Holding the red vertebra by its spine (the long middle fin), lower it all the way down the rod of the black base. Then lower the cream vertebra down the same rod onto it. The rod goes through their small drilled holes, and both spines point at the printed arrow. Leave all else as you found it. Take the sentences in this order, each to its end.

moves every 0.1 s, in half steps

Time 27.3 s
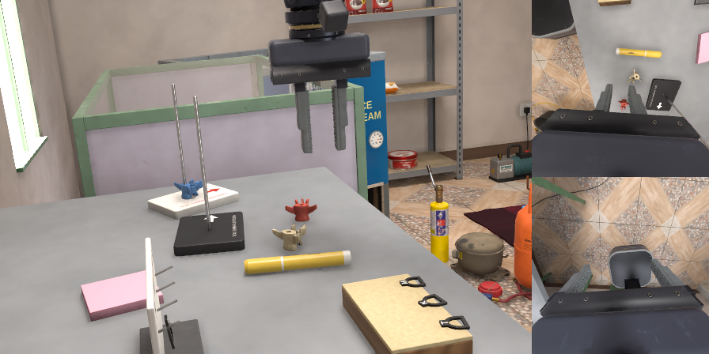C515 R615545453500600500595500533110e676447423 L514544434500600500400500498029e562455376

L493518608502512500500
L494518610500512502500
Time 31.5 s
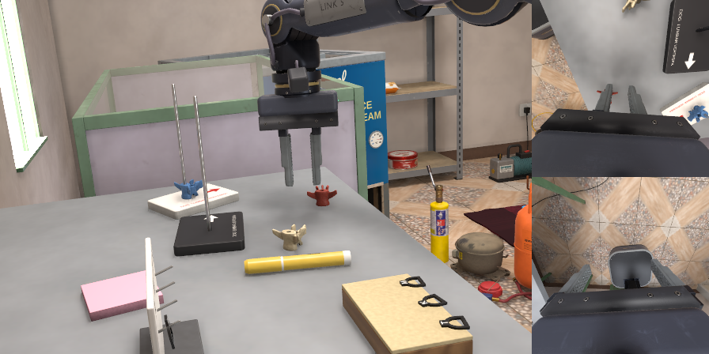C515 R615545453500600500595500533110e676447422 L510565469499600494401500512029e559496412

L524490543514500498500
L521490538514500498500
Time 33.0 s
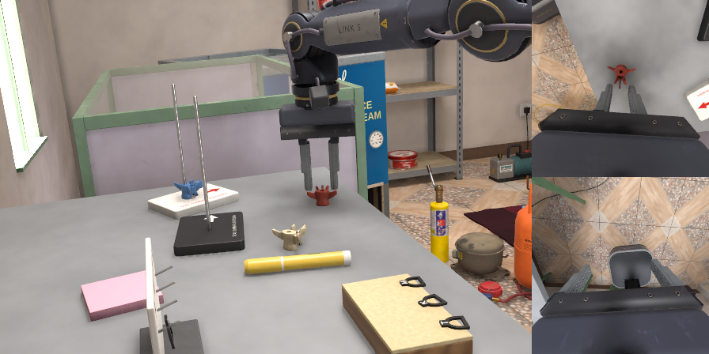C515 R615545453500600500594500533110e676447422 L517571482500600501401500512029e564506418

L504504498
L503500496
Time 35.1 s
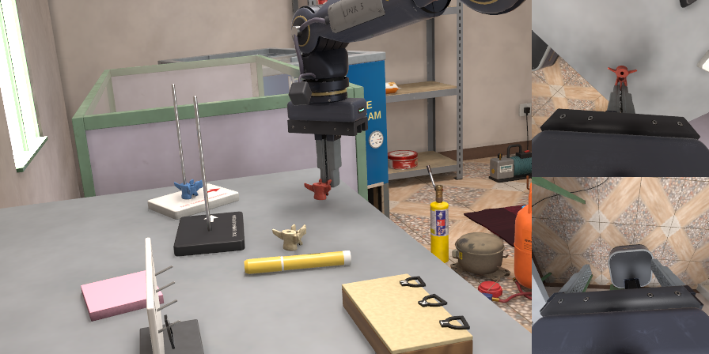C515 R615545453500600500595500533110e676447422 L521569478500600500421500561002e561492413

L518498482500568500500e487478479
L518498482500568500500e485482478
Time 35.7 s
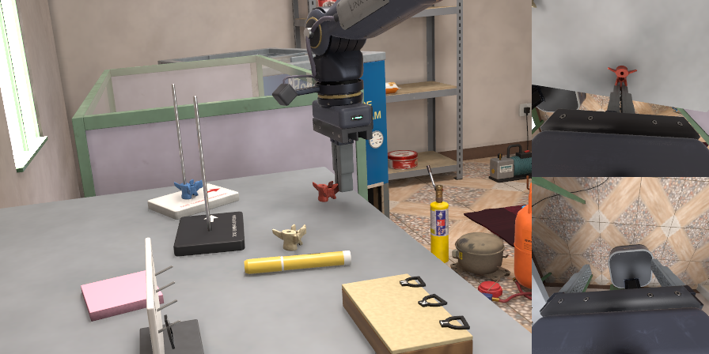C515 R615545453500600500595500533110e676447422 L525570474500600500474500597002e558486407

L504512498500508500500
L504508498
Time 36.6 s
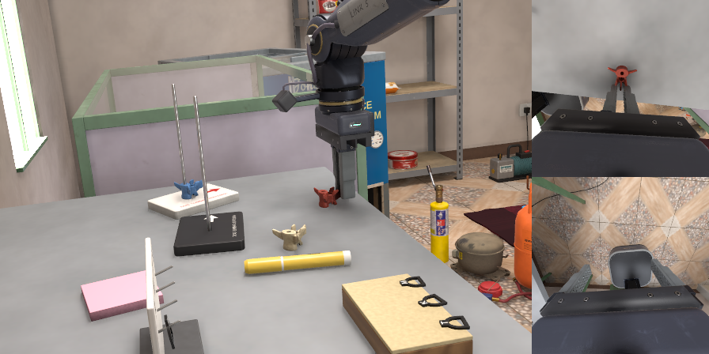C515 R615545453500600500594500533110e676447422 L525572474500600500478500597012e558487407

hold
hold
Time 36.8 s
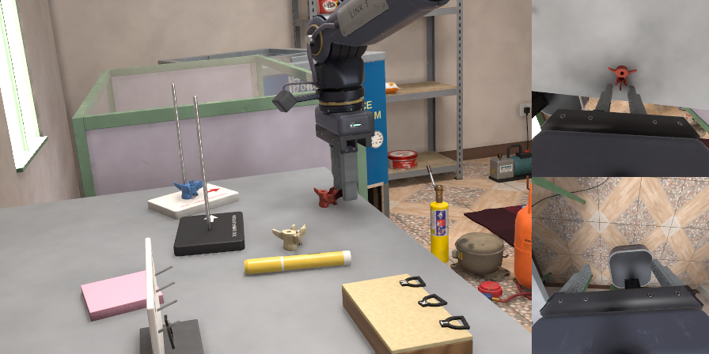C515 R615545453500600500595500533110e676447422 L526572474500600500478500597028e558487407

L502498498499500504500
L502496498497500508500
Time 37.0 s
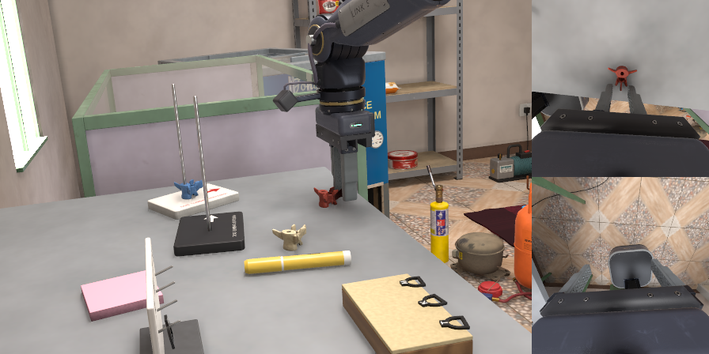C515 R615545453500600500595500533110e676447422 L525572474499600499478500597028e558487407

L502496498496500517500
L502496498495500525500
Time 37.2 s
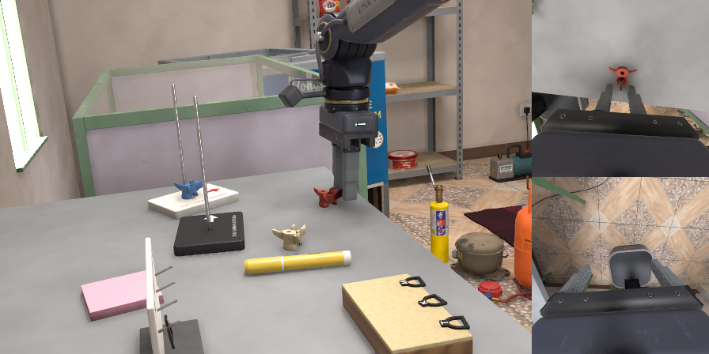C515 R615545453500600500595500533110e676447422 L525572474492600498478500597028e560485408

L502496498494500531500
L498498498492500535500
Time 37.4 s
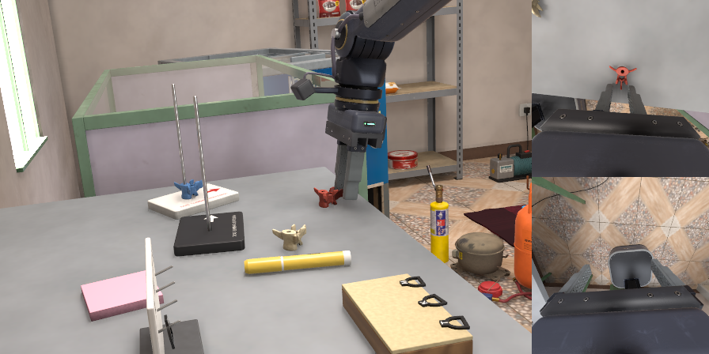C515 R615545453500600500595500533110e676447422 L525572474480598495478500597028e563482410

L498500498492500535500
L498502498492500533500
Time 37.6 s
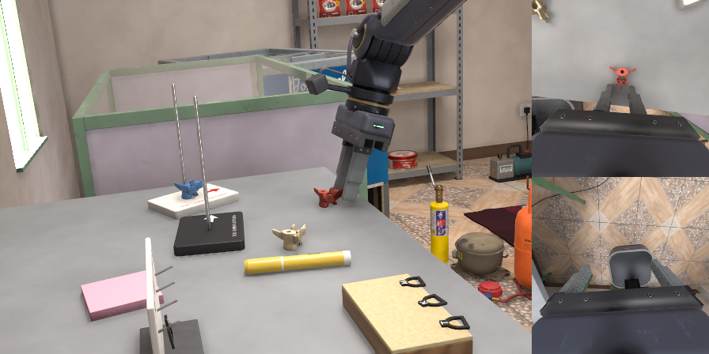C515 R615545453500600500595500533110e676447422 L525572474468594492478500597028e567480412

L498500496494500529500
L498498496497500521500
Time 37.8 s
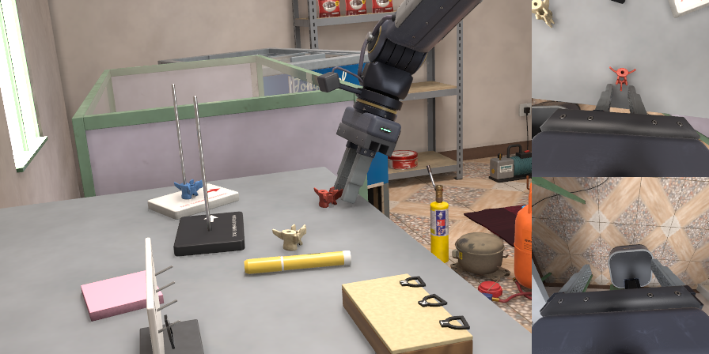C515 R615545453500600500594500533110e676447422 L524573473458590490478500597028e571479415

L500498498498500512500
hold
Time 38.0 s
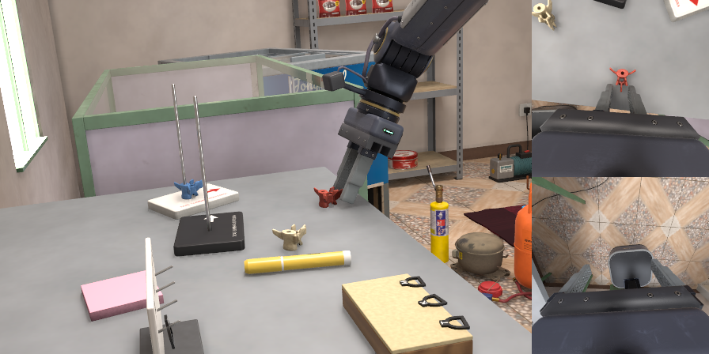C515 R615545453500600500594500533110e676447422 L524573473455589490478500597028e572479416

hold
hold
L502496500500500500472
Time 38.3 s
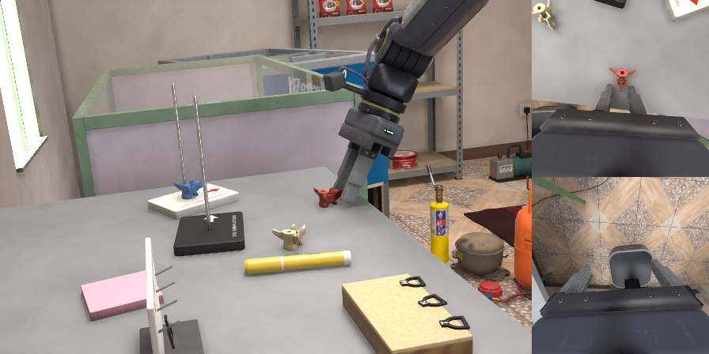C515 R615545453500600500594500533110e676447422 L524573473455589490478500597028e572479416

hold
hold
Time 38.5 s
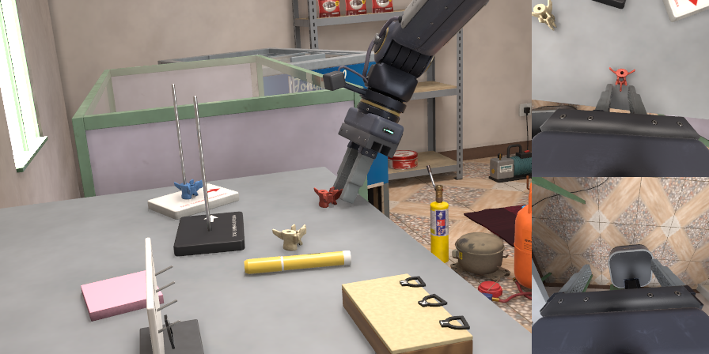C515 R615545453500600500595500533110e676447422 L524573474455589489478500597028e572479416

hold
hold
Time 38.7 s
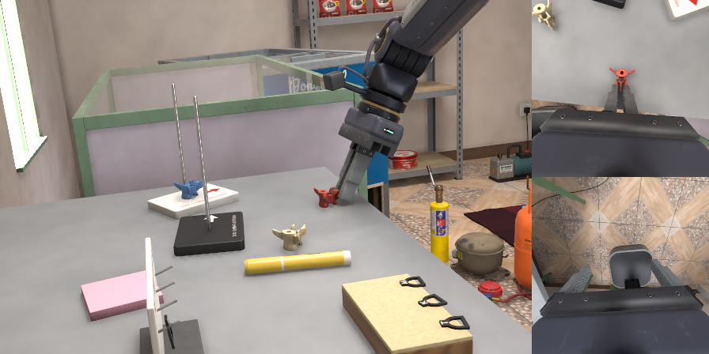C515 R615545453500600500595500533110e676447422 L524573474455589489478500597003e572479416

hold
hold
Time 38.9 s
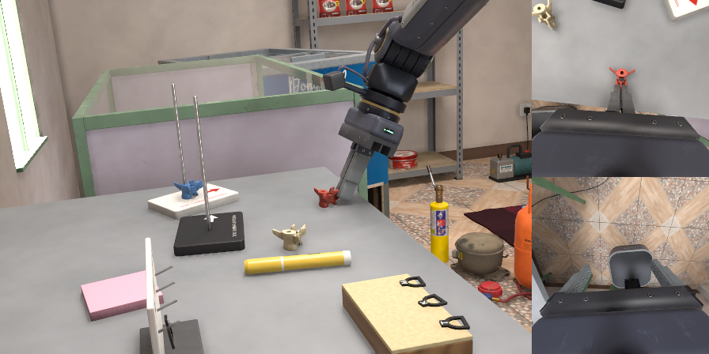C515 R615545453500600500595500533110e676447422 L524573474455589489478500597002e572479416

L502490498
L502480498
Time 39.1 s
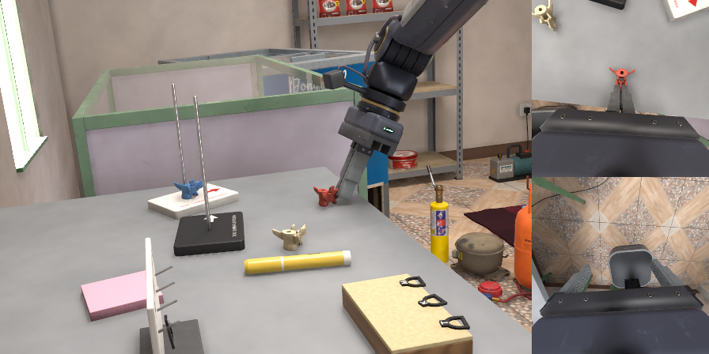C515 R615545453500600500595500533110e676447422 L524572473455589489478500597002e573479416

L497464494
L491452491500498500500
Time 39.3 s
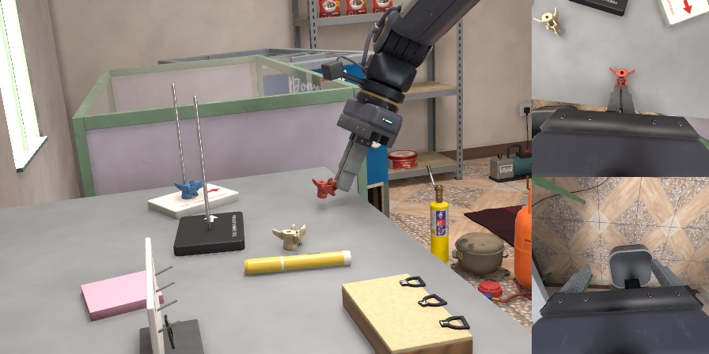C515 R615545453500600500594500533110e676447422 L523568473455589490477500597002e573477415

L478436483500496500500
L464426472500494500500
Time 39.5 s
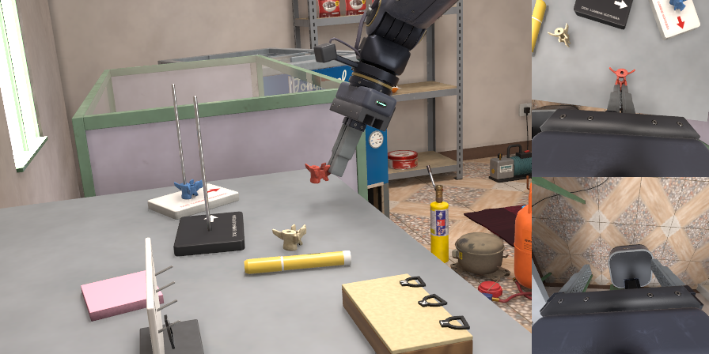C515 R615545453500600500594500533110e676447422 L520560471456589489476500597002e572474413

L451420464500492500500
L444420459500492500500
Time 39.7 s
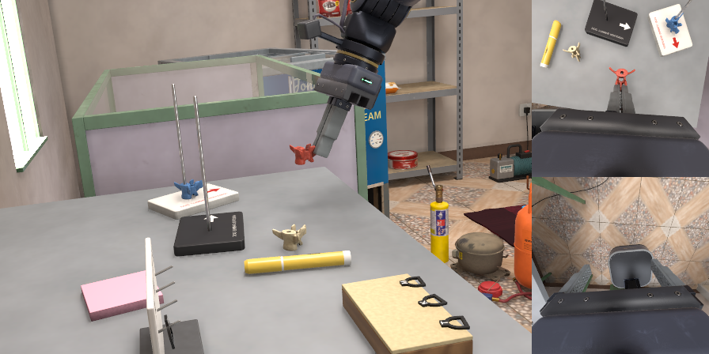C515 R615545453500600500594500533110e676447422 L514552467456589488473500596002e571470409

L440418457500492500500
L442418457500494500500
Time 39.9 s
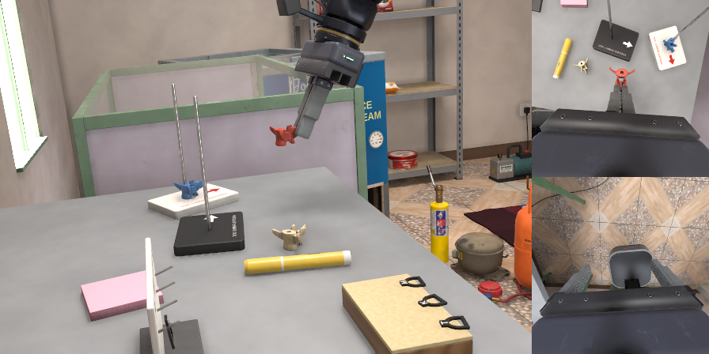C515 R615545453500600500595500533110e676447422 L507543462457589486470500595002e569468405

L440414455500494500500
L442420455500494500500
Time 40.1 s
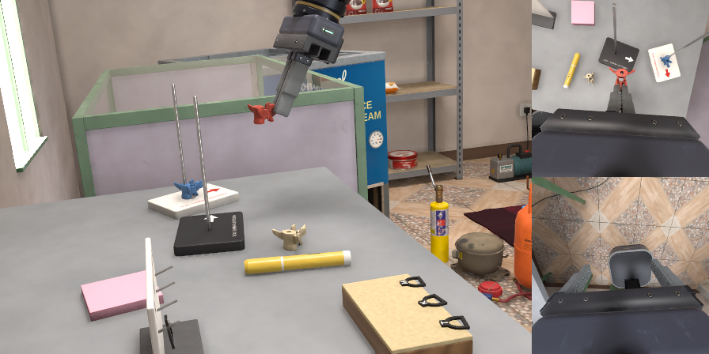C515 R615545453500600500595500533110e676447422 L501534458457589486468500595002e567466401

L442428457
L445440461500496502500
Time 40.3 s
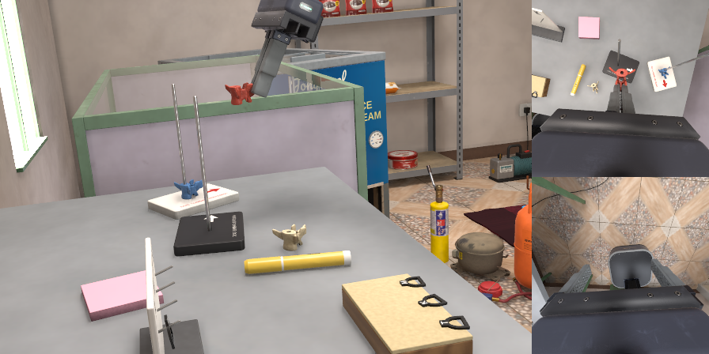C515 R615545453500600500594500533110e676447422 L494527453458589485467500594002e565465399

L458458471500494502500
L469472478
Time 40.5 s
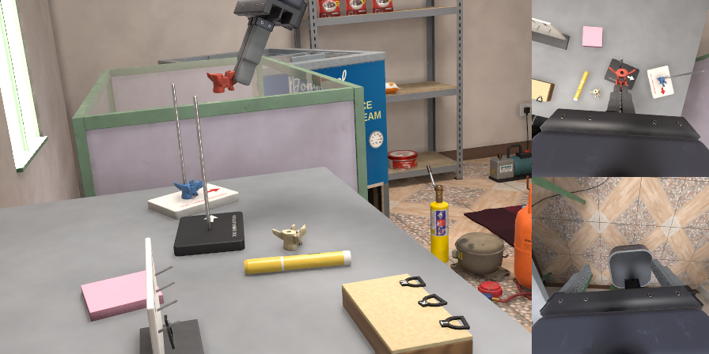C515 R615545453500600500594500533110e676447422 L490523450458589484465500594002e564466398

L487486490
hold
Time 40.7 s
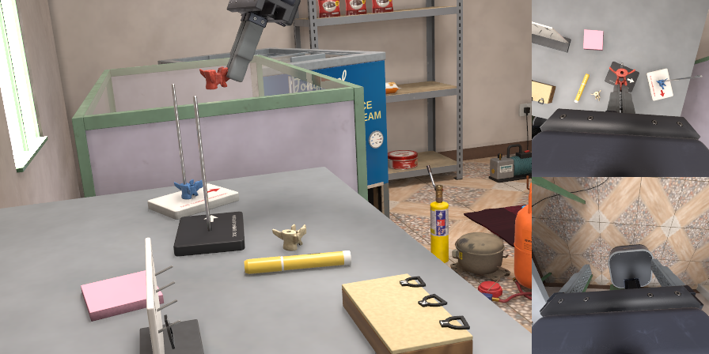C515 R615545453500600500594500533110e676447423 L488522450457589484465500594002e563467398

hold
hold
L493500495
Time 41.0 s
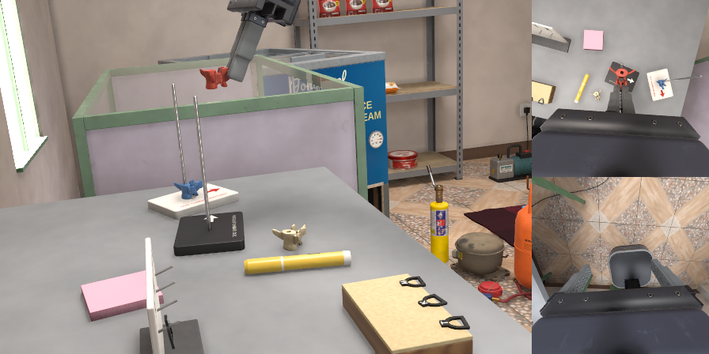C515 R615545453500600500594500533110e676447422 L488522450457589484465500594002e563467398

L483502490
L479504491
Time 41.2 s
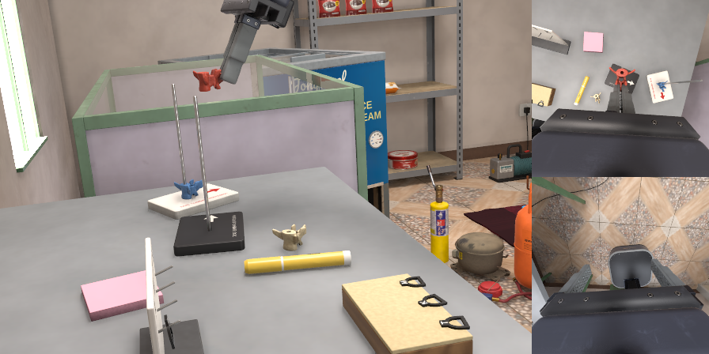C515 R615545453500600500595500533110e676447422 L486523448457589484465500594002e562468398

L483502492
L489500495
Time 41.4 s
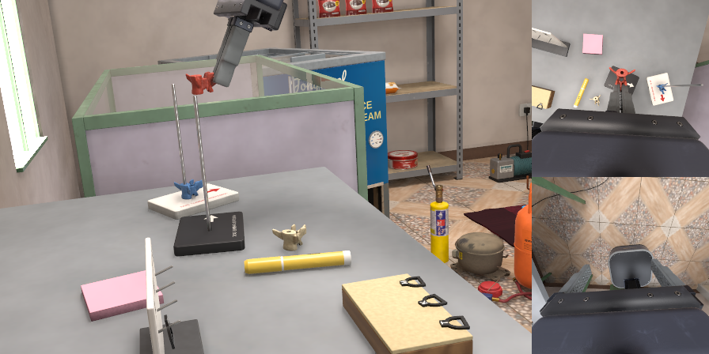C515 R615545453500600500594500533110e676447422 L484524448458589484465500594002e561469398

L496498497
hold
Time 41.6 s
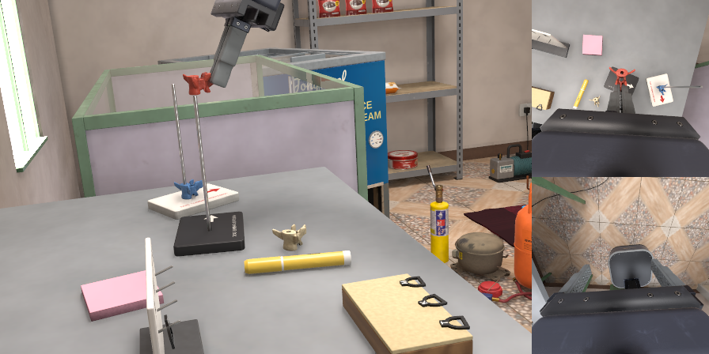C515 R615545453500600500595500533110e676447422 L483524448457589484465500594002e561470398

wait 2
L504498498
L504500498
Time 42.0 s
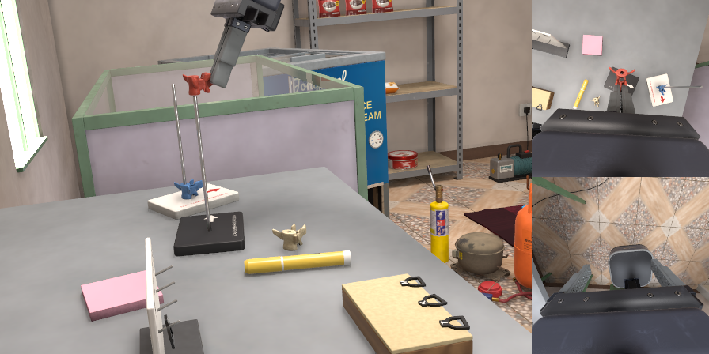C515 R615545453500600500595500533110e676447422 L483524448457589484465500594002e561470398

L504502498
L504502499
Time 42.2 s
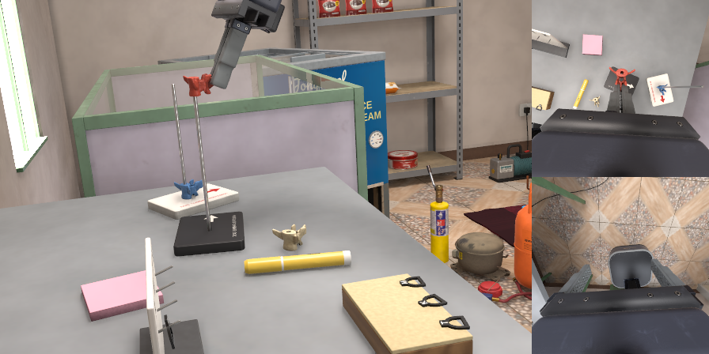C515 R615545453500600500595500533110e676447422 L483524448457589484465500594002e561470398

L504500499
L504502499
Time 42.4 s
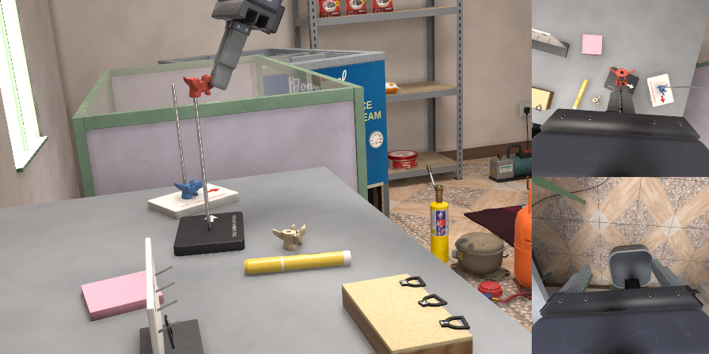C515 R615545453500600500594500533110e676447422 L483524448457589484465500594002e561470398

L504504498
L504508498500500498500
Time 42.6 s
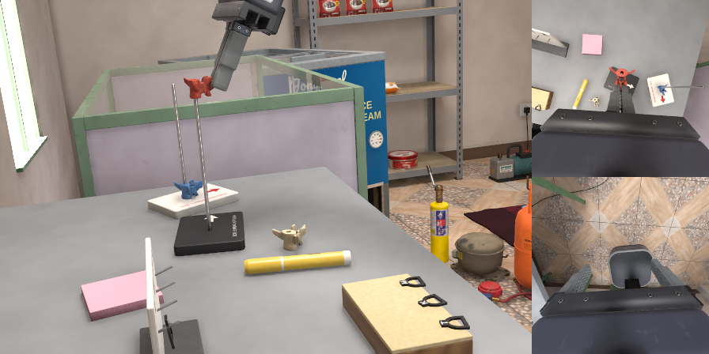C515 R615545453500600500594500533110e676447422 L483525448457589484465500594002e561470398

L504506498
hold
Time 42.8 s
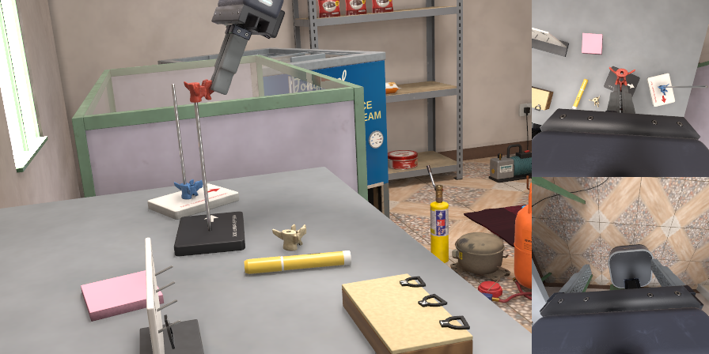C515 R615545453500600500595500533110e676447423 L483526448458589484465500594002e561470398

hold
hold
hold
